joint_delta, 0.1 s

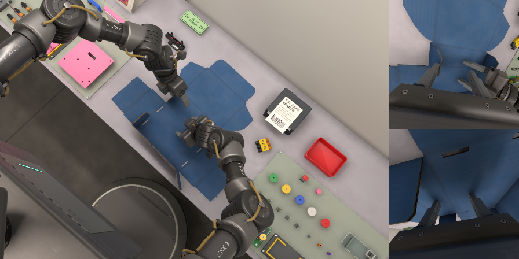R joints 44 13 -82 64 -39 -12 36, 484 6 18, 8 53 -84, -99 13 -1, 69. L joints 72 14 -117 68 -39 9 -41, 538 79 89, -4 -36 -93, -13 -92 36, 70. Torso joints 932. Base. Camera 244 -231 1222, 20 17 -97, 62 -79 -1

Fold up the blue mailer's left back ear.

R490493493488522491488501 L446519527446580588445501 T498 B500500500
